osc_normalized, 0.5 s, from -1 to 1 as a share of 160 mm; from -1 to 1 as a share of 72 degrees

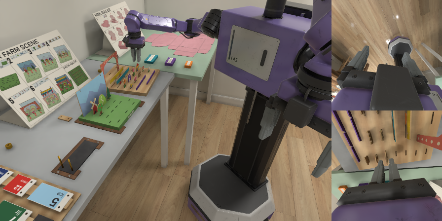R 294 -595 89, 0 0 -100, 69 -73 0, 16. L 459 365 306, 0 0 -100, 0 -100 0, 94. Base. Camera 800 476 595, -44 -67 -59, -84 55 0

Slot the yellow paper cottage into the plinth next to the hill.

[-0.006, -0.001, -0.168, 0.000, 0.000, 0.000, 0.65, 0.000, 0.000, 0.000, 0.000, 0.000, 0.000, -1.00, 0.000, 0.000, 0.000]
